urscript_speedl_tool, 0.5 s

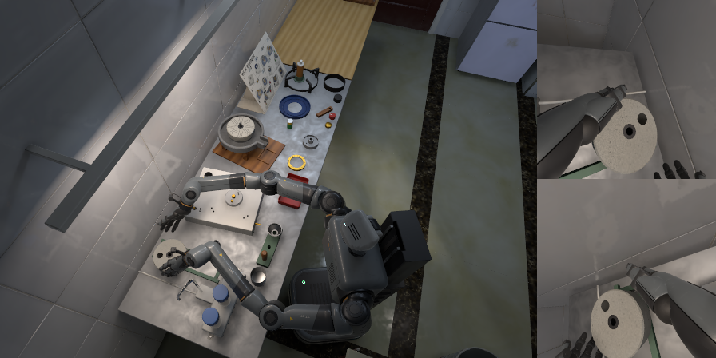R -426 1338 546, -9 37 -92, -62 70 35, 28, tips 58 103 74, 33 143 97, 6 153 102, -22 142 101. L -413 1347 470, -47 48 74, 38 -64 67, 28, tips 58 -103 74, 33 -142 96, 6 -152 101, -22 -141 101. Base. Camera 2293, 0 85 53, 100 0 0

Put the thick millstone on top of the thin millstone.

speedl(in_tool([-0.005, 0.005, 0.000, 0.08, 0.02, 0.01]), a=5) # right
rq_move(181) # right
set_thumb([0.000, 0.000, 0.000]) # right
set_index([0.000, 0.000, 0.000]) # right
set_middle([0.000, 0.000, 0.000]) # right
set_ring([0.000, 0.000, 0.000]) # right
speedl(in_tool([-0.001, 0.041, 0.048, -0.24, 0.08, -0.03]), a=5) # left
rq_move(181) # left
set_thumb([0.000, 0.000, 0.000]) # left
set_index([0.000, 0.000, 0.000]) # left
set_middle([0.000, 0.000, 0.001]) # left
set_ring([0.000, 0.000, 0.000]) # left
set_base([0.000, 0.000, 0.006])
